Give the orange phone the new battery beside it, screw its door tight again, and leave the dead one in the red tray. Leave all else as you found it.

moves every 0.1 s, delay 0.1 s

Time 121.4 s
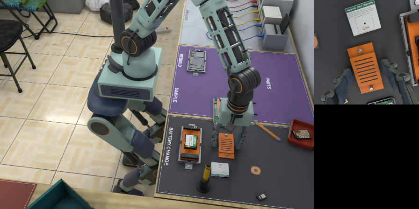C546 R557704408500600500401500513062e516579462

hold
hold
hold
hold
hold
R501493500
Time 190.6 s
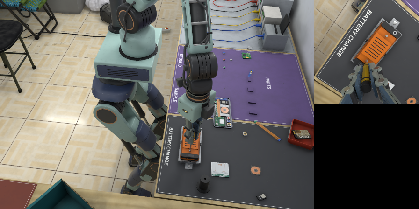C546 R525684398500600500584500555013e512553460

R500501500500554501500
R500501500500555500500
R500501500500555501500e520507509
R500501501499554501500
R500501501499555501500
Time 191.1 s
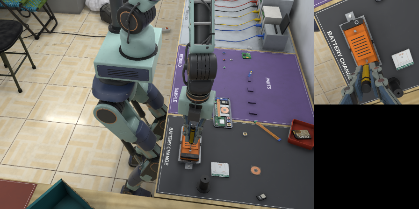C546 R525684398500600500591500457013e521556464

R500501500500554500500
R500501500500554500500
R500501500500554501500
R500501500500554501500
R500501500500554501500
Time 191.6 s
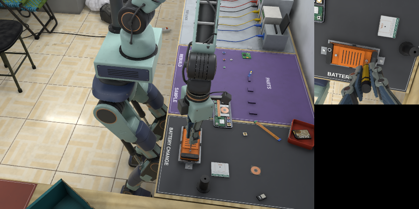C546 R525684398500600500512500401013e531561468

R500501501500554501500e524517509
R500501501500555501500
R501501501500555500500
R500500500500555500500
R500500500500554501500
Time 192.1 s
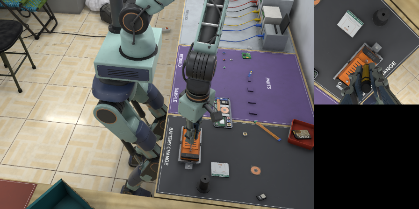C546 R525684398501600500428501431013e540568471

R500500500500551501500
R500500500500541501500
R500500500500527500500
R500500500500514500500
R500500500
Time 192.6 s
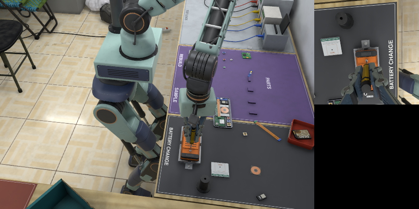C546 R525684398500600500400500498013e548576474

hold
R500500500500500500500
R500500500500499500500
R500498500500496500500
R500496500500489500500e498497502
R500496500500473500500e493492500
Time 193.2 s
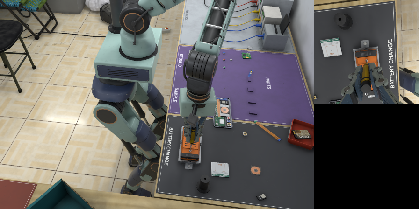C546 R525684398500600500400500496013e548576474

R500498500500458500500e487485497
R499500500500449500500
R499500500500446500500
R500500500500446499500
R500499500500444499500
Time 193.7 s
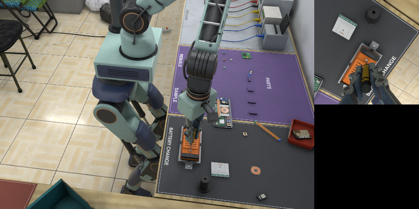C546 R525683398500600500438500422013e538566471

R500500500500444500500
R500500500500444500500
R500500499500445500500
R499499499501445500500e483490493
R500499500501445500500
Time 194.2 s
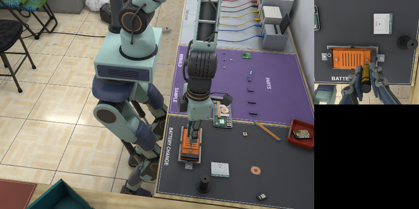C546 R525683398500600500536500407013e527559467

R501500500500444500500
R500500500500444499500
R500500500501444499500
R500500500501446500500
R500500500500445500500
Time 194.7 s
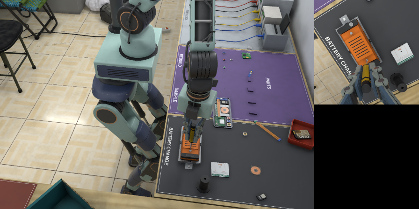C546 R525683398500600500599500484013e517554463

R500499500500445499500
R500499500500444499500
R500500499500445500500
R500500500500445500500
R501500500500445500500
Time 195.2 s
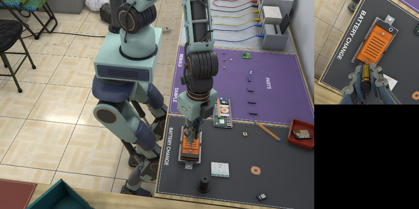C546 R525683398500600500565500576013e509552459

R500500500500445500500
R500500500501444500500
R500500500501445500500
R500500500500445499500
R501500501500445499500e491499497
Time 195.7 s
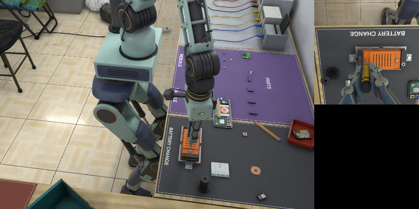C546 R525682398500600500478500597013e503551457

R500499501500445500500
R500500500500445500500
R500500500501444500500
R500500500501447500500
R500500500500458499500
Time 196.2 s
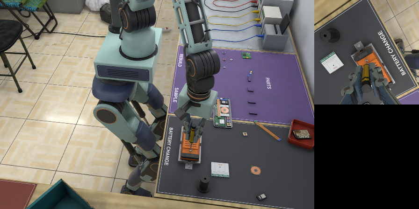C546 R525682398500600500405500531013e498551454

R500500501500471499500
R500500500500485500500
R500500500
hold
hold
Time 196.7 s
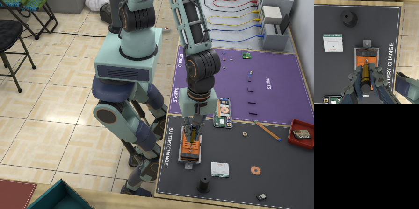C546 R525682398500600500401500484013e495551453

R500501500
R500503500
R500504500
R500504500
hold
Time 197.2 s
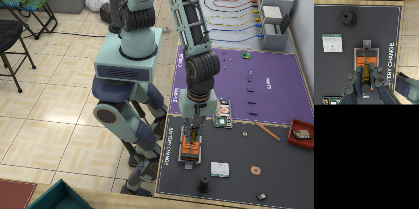C546 R525684398500600500401500484013e496551452

hold
R500501500500509500500
R500501500500521500500
R500501500500536500500
R500501500500548500500
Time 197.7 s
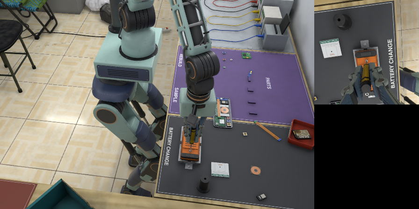C546 R525684398500600500400500505013e496551453

R500501500500554501500
R500501500500555501500
R500501500500554501500
R500501500500555500500
R500501500499556500500
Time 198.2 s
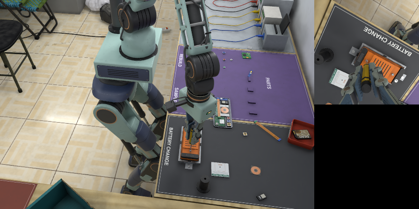C546 R525684398500600500449500586013e502551455

R500501500499555501500e516502507
R500501500500555501500
R500501500500556500500
R499501500500556500500
R500501500500555500500
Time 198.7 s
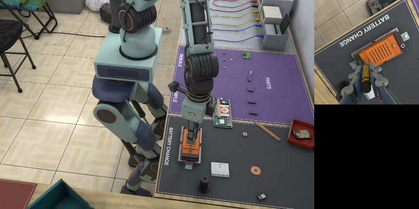C546 R525684398500600500547500588013e508552458

R500501500500555501500
R500501500500554501500
R500501500500554501500e519506507
R499501500500555500500
R500501500499555501500
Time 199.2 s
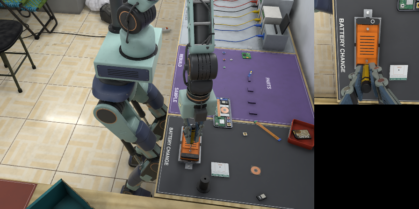C546 R525684398500600500600500506013e516554461

R500501500499555501500
R500501500500555501500
R500501500500554500500
R500501501500555500500e523512509
R500501501499555501500
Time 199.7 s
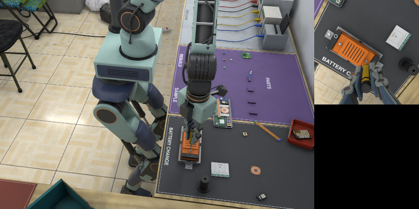C546 R525684398501600500549500413013e528560466

R500501501500555501500
R500501500500554501500
R500501500500554501500
R500501500500554501500
R500501500500553500500
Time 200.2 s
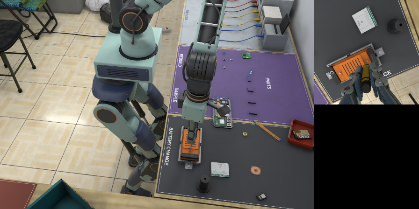C546 R525684398500600500460500408013e537566470

R500500500500554500500
R500500501500555501500
R500500501500552501500e520522507
R500500500500541501500
R500500500500527500500
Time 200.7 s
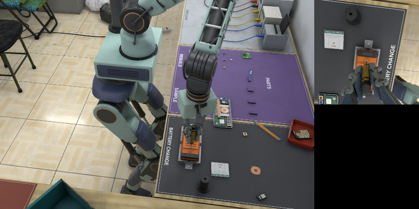C546 R525684398500600500402500482013e547575473

R500500500500514500500
R500500500500505500500
hold
hold
R500498500500495500500
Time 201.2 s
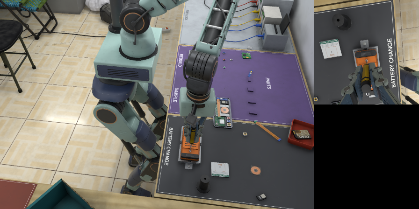C546 R525684398500600500400500501013e550578474

R500496500500489500500
R500497500500473500500
R500499500500458500500
R499499500500450500500
R499499500500446500500
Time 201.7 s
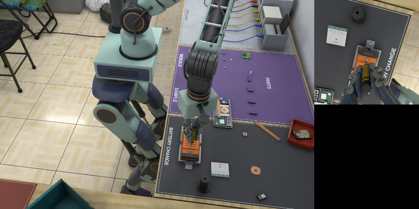C546 R525683398500600500411500455013e546574474

R500500500500445500500e482483494
R500500500500445500500
R500500500501445500500
R499499500501445500500
R500499499500444499500
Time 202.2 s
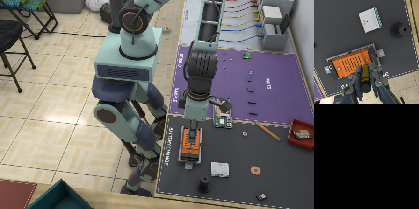C546 R525683398499600500493500400013e535564470

R500500500500445499500
R500500500500444500500e482490493
R500500500501444500500
R500500500501445500500
R500500499500445499500
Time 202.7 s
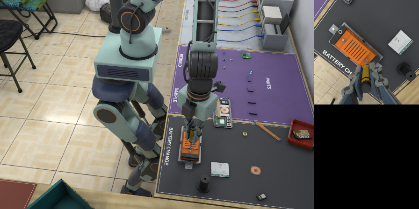C546 R525683398500600500588501452013e522556465

R500499499500444499500
R500499500500444500500
R500500500500445500500
R500500501501446500500
R500500500501446500500
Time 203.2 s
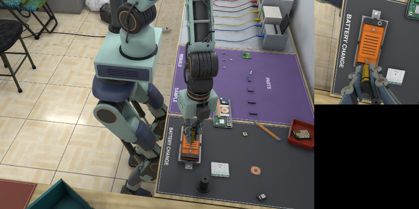C546 R525683398500600500590500543013e514553462

R501500499500445500500
R501500500500444499500
R500499501500444499500
R499500500500445500500e490499496
R500500500500445500500
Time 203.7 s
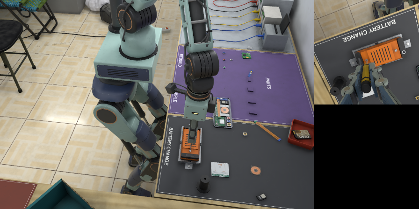C546 R525683398500600500509500600013e506551458

R501500500501446500500
R500499500501444500500
R500500500500444499500
R500500501500445499500
R500500501500446500500
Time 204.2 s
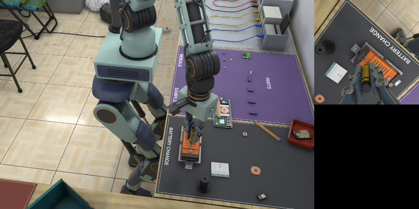C546 R525683398500600500420500559013e501551455

R500500500500447500500
R500500500500458500500
R499500500500471500500
R500500500501485500500
hold
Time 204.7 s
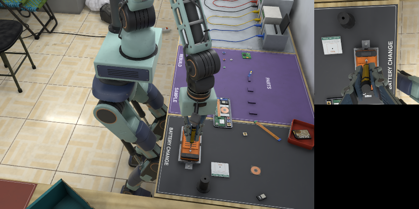C546 R525683398500600500401500487013e496551453

R500500500
hold
hold
R500502500
R500503500
R500504500500499500500
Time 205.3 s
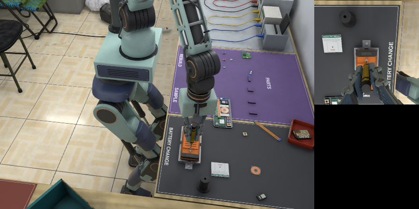C546 R525683398500600501401500486013e496551453

R500503500
hold
R500501500
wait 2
R500501500500510500500
R500501500499521500500
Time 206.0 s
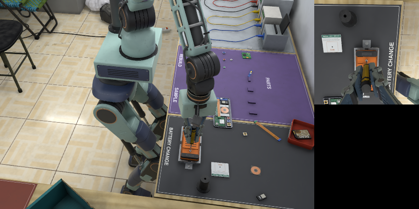C546 R525684398500600500401500487013e496551452

R500501500499534500500
R500501500500546500500
R500501500500552500500
R500501500500554501500e516501506
R500501500500553501500
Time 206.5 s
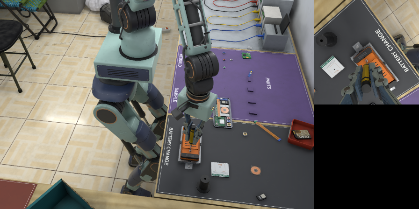C546 R525684398501600500425501566013e501551455

R500501500500554501500
R500501500500553500500
R500501500500554500500
R500501500500553501500
R500501500500553501500
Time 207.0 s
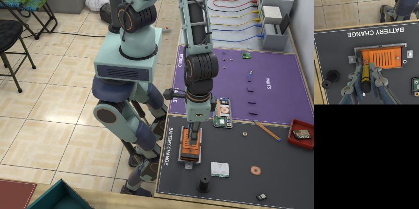C546 R525684398500600500516500599013e508552458

R500502500500553500500
R499502500500553500500
R500502500500550501500
R500503500500545501500e517506506
R500503500500538500500
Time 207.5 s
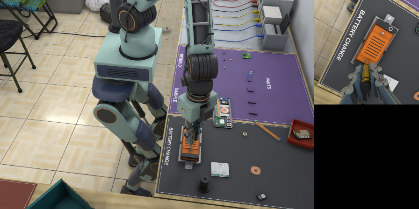C546 R525684398500600500588500547013e515554461

R500503500500531500500
R500503500500527501500
R500503500500526501500
R500503500500526500500
R499503500500526500500
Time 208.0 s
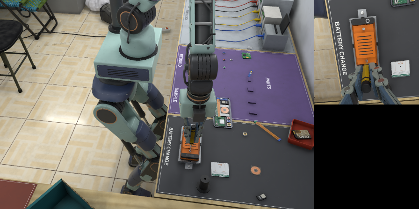C546 R525684398500600500600500499013e519555462

R500503501499526501500
R500503501499526501500
R500503500500527500500
R499503500500527500500
R500503500500524500500
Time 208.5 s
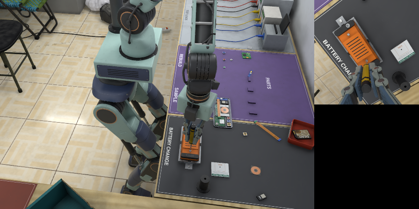C546 R525684398500600500585500448013e524557465

R500503500500519501500
R500503500500511501500
hold
R500503500500501500500
hold
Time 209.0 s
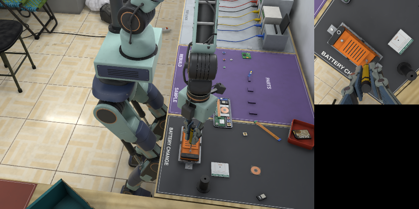C546 R525684398500600500575500433013e526558466

hold
R500502500500496500500
R500500500500492500500
R500496500500493500500
R500492499500496500500
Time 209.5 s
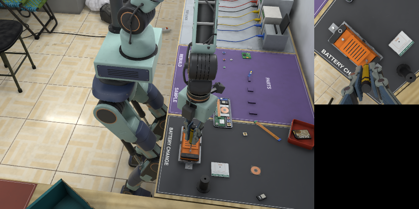C546 R525684398500600500578500438013e525558465

R503486491500496500500
R506483480500493500500
R510484466500486500500e506510483
R514489455500478500500
R515495451500474500500
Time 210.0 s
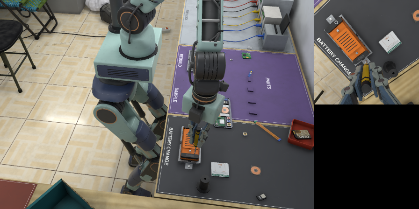C546 R529676384499600500590501457013e526561459

R513499454500474500500
R510500465500479499500
R507500478499486499500
R503500490
hold
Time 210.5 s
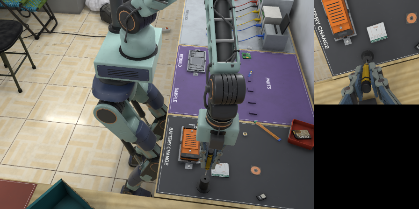C546 R534676368500600500599501487013e526568448

R500500500
hold
hold
R500504500
R500507500
R499509500
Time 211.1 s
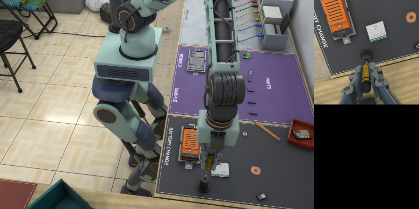C546 R534677368500600500599500487013e527569447

R499508500
R500508500
R500508500
R500513500
R500517500
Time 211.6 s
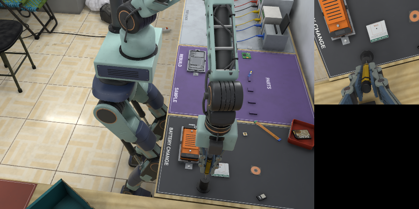C546 R534682368500600500599500487013e528571445

R500519500
R500516500
R500511501
R500507500
R500503500
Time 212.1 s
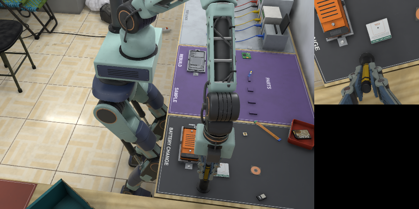C546 R534690368500600500599500487013e529574443

hold
hold
R500501500500499500521
hold
hold
hold
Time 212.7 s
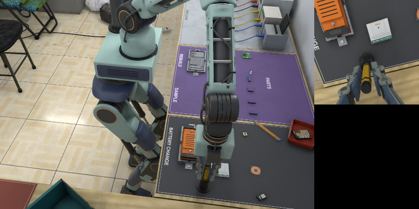C546 R534690368500600500599500488034e529574443

hold
hold
R500497500
R500491500
R500480500
R500469500
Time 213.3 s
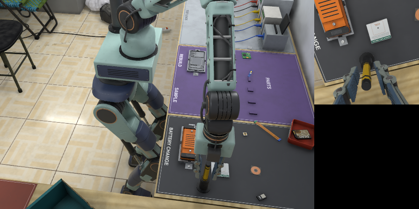C546 R534686368500600500599500488035e528572444

R500460501
R499455503
R495458509e492482519
R490465518
R489475521
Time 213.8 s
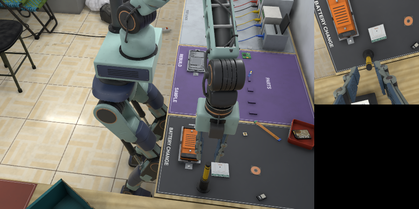C546 R532664372500600499599500488035e523561454

R491484517
R496493509
R499498504
hold
hold
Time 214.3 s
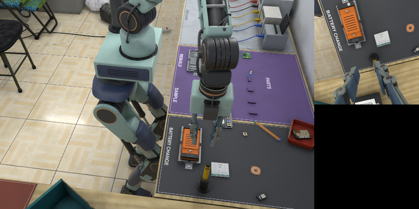C546 R529660377500600500599500488035e520557459

R500500499
hold
hold
hold
hold
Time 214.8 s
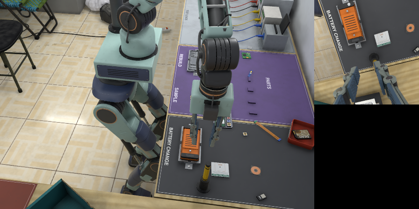C546 R529660377500600500599500488035e520557458

hold
hold
hold
hold
hold
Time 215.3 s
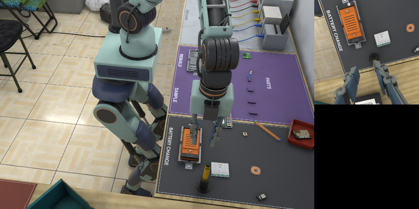C546 R529660377500600500599500488035e520557458

done
